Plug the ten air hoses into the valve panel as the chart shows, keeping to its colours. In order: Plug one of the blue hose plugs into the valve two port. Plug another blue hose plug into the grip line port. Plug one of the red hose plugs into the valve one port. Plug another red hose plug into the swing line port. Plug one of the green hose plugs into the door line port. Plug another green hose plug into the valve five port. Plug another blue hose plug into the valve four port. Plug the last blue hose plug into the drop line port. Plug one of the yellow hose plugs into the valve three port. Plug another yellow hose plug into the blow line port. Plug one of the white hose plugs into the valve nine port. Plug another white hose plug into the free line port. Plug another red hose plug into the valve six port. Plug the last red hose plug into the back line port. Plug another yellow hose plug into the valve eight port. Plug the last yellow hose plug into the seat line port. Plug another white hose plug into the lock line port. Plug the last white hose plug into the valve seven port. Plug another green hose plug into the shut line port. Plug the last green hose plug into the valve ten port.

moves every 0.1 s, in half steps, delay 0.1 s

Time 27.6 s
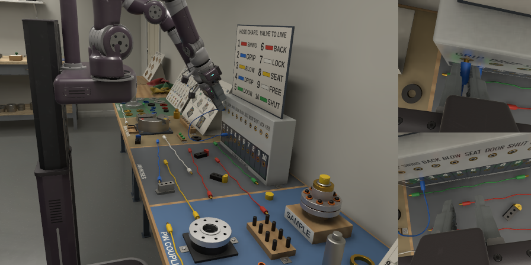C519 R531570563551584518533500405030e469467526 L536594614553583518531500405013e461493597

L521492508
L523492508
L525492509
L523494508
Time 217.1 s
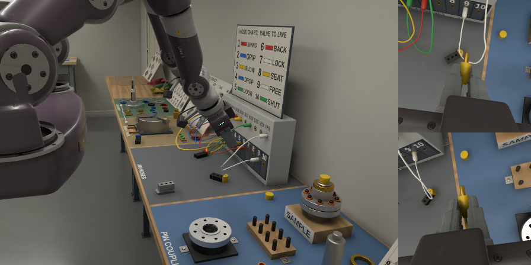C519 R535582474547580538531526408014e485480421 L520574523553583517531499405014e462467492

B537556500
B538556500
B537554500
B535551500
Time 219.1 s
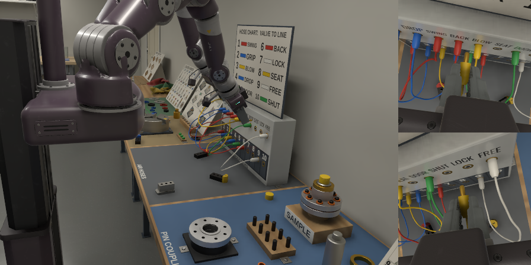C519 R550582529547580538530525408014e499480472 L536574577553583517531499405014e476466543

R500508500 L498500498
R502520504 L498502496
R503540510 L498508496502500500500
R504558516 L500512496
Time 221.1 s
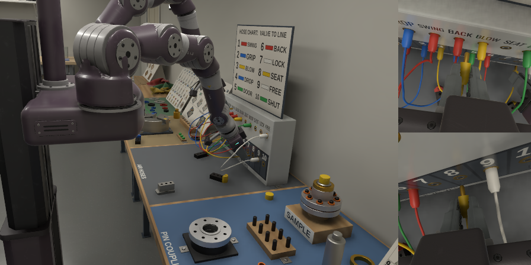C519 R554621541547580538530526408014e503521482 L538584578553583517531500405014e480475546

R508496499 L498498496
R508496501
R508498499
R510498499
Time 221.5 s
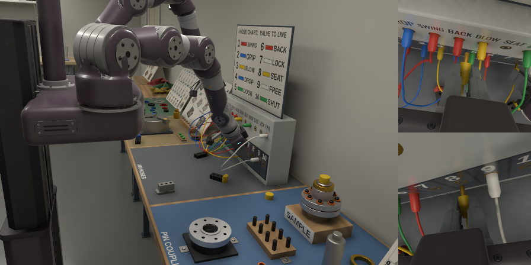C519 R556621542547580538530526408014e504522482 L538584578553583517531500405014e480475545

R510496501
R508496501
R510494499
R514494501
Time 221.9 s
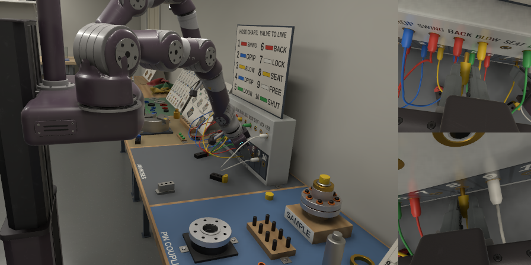C519 R558621542546580538530526408014e505523482 L538584578553583517531500405014e480475545

R516494502502500498500
R516494503
R514494501
R516494503
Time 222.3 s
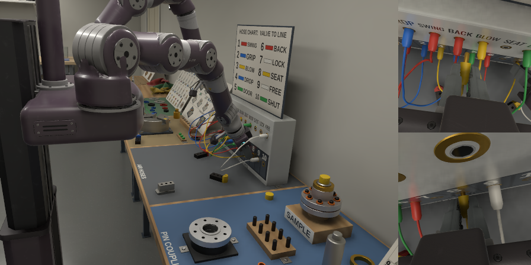C519 R559621543545580538531526409014e506524481 L537584577553583517531500405014e480475545

R518494504
R520494504
R524494504
R524492506
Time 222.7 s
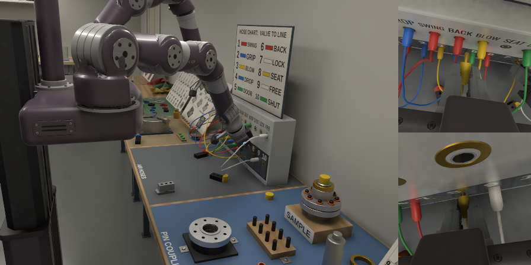C519 R560621543545581538531526409014e506525481 L537584577553583517531500405014e480475546

R526492506
R524492504
R526490504
R527490507
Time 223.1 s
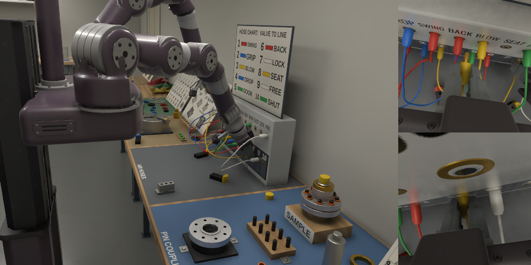C519 R561621543544581538531526409014e507526480 L537584577553583517531500405014e480475545

R529490507
R531490507
R504502498500500500500
hold
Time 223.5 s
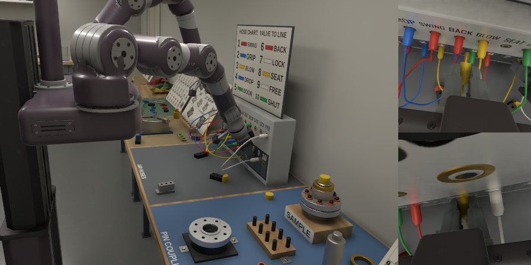C519 R561621543544582538531526409014e507526480 L537584577554583518531500405014e480475545

hold
R504500496
hold
hold
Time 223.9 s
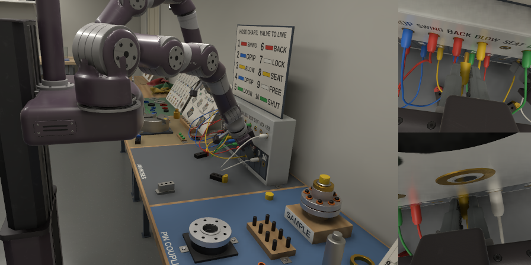C519 R561621543543582538531526409014e507526480 L538584577553583517531500405014e481475546

hold
R500500496
R496500496
hold
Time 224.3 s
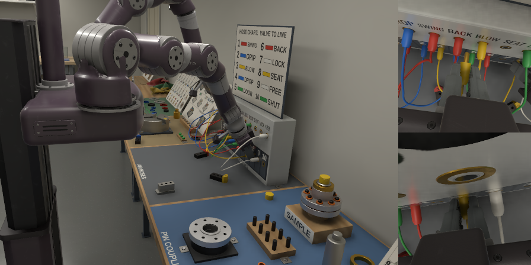C519 R561621543544581538531526409014e506526480 L538584577553583517531500405014e480475546

hold
hold
R497500494500500500516
hold
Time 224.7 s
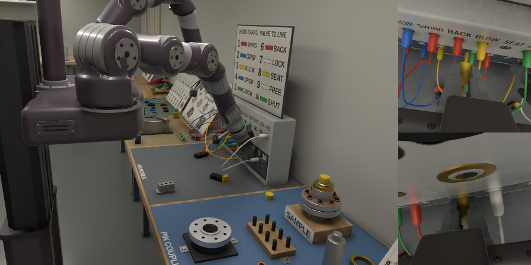C519 R561622543544581538531526409025e506526480 L538584577553583517531500405014e480475546

hold
hold
R497492494
R495486491
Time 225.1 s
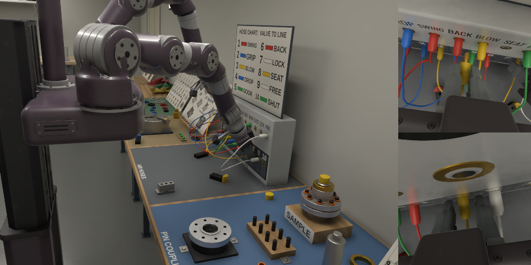C519 R561621543544581538531526409030e506525480 L538584578553583517531500405014e480475545

R493474487
R492456481
R488436475 L501498492
R483420466 L503500484
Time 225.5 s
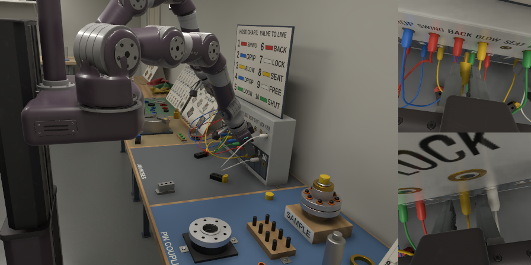C519 R560613541544581538531526409030e507514480 L538585577553583517531500405014e480475545

R478408460 L511502469
R476404458 L519506448
R478404456 L528514436
R480408456496500500500 L530524437500500498500
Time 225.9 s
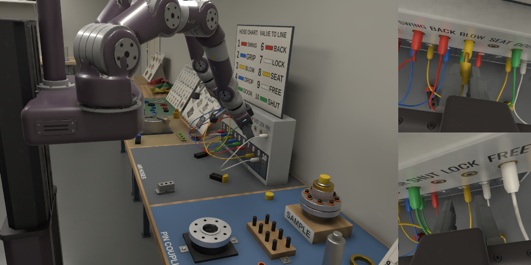C519 R556593534544581539531527409030e503494475 L542587568553583518531500405014e484477540

R480418454495502493500 L527530450
R483432450491504485500 L519530470
R485444446488504479500 L509526487
R487452443487504473500 L503516494
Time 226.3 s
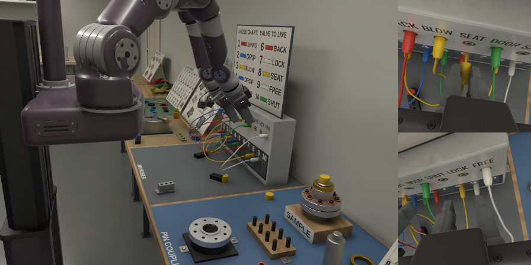C519 R553578524552578534532519407030e497479469 L547593561554583517531500405014e488483536

R489458443487504471500 L500506498
R489462447487504471500
R492470455488502475500
R495478467490502481500
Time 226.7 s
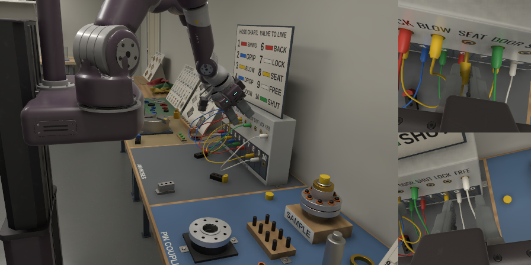C519 R551570514568569527533504406030e491473466 L547594561554582517531500405014e488484536

R498486480493502489500
hold
hold
hold
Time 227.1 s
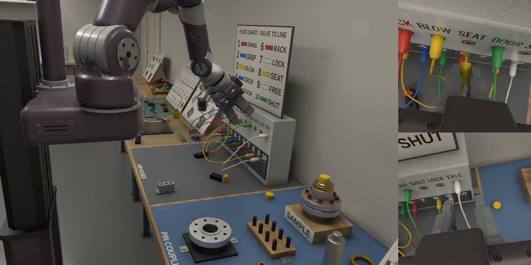C519 R551569512571566524532500405030e490472466 L547594561554583517531500405014e488484536

hold
hold
L498496498
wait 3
L498498496502500500500
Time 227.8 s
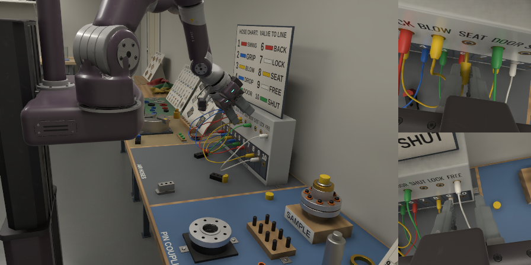C519 R551569512571566524532500405030e490472466 L547594562554583517531500405014e488484536

L502498498502500498500
L504498500
L506498501502500498500
L506496501
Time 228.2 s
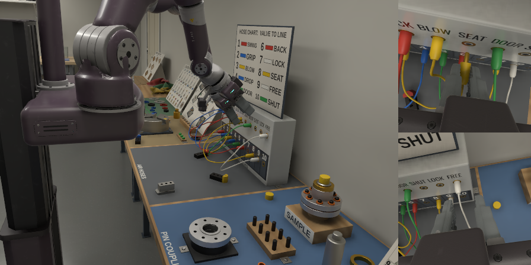C519 R551569512571566524532500405030e490472466 L547594562554582518531500405014e489484536

L508496501
L510498501
L510498501
L508498501
